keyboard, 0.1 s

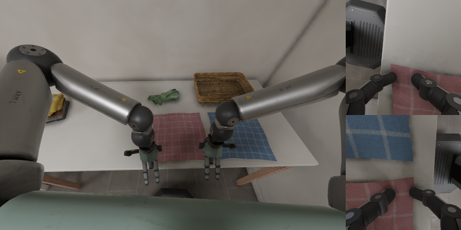R 166 594 207, 0 100 -3, 4 -3 -100, 18, tips 0 -20 144, 23 101 131, 0 16 146, -23 101 130. L -100 595 189, 0 100 -2, -11 2 99, 20, tips 0 20 144, 23 -101 130, 0 -17 145, -23 -98 133. Base. Camera 612, 0 79 61, 100 0 0

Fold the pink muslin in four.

R> x3 thumb 0 3 -1 index 0 -1 1 middle 0 -4 -1 ring 0 -1 0 L> z3 thumb 0 2 1 index 0 -1 -2 middle 0 -3 2 ring 0 -1 0
